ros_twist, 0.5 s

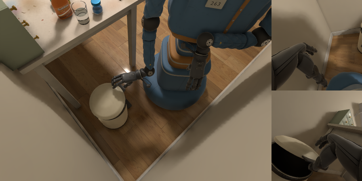R 275 -452 441, 23 -64 -74, 25 -69 68, 68, tips 17 4 124, 27 88 125, 6 89 125, -16 89 121. L 284 -50 612, -9 0 -100, -100 0 9, 96, tips 17 13 122, 29 -106 124, 6 -107 125, -18 -107 121. Camera 712 -328 1365, -41 -1 -91, -5 100 1

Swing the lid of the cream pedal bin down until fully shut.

right_twist: {linear: {x: 0.001, y: 0.000, z: 0.003}, angular: {x: 0.00, y: 0.00, z: 0.00}}
right_gripper: {position: 0.065}
right_thumb: {thumb_x: 0.000, thumb_y: 0.000, thumb_z: 0.000}
right_index: {index_x: 0.000, index_y: 0.000, index_z: 0.000}
right_middle: {middle_x: 0.000, middle_y: 0.000, middle_z: 0.000}
right_ring: {ring_x: 0.000, ring_y: 0.000, ring_z: 0.000}
left_twist: {linear: {x: -0.002, y: 0.001, z: -0.031}, angular: {x: 0.00, y: 0.02, z: 0.00}}
left_gripper: {position: 0.096}
left_thumb: {thumb_x: 0.000, thumb_y: 0.000, thumb_z: 0.000}
left_index: {index_x: 0.000, index_y: 0.000, index_z: 0.000}
left_middle: {middle_x: 0.000, middle_y: 0.000, middle_z: 0.000}
left_ring: {ring_x: 0.000, ring_y: 0.000, ring_z: 0.000}
